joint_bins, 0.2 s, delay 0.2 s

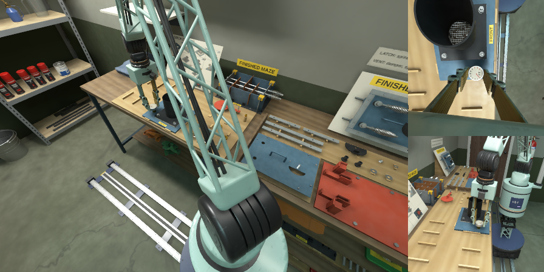R joints 27 39 103 0 38 163, 714 -349 70, 0 0 -100, 18 98 0, 48. Torso joints 105. Base. Camera 24 144 678, 37 -56 -74, -83 -55 0

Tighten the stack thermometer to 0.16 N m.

128 128 128 128 128 128 91 128 128 128 128
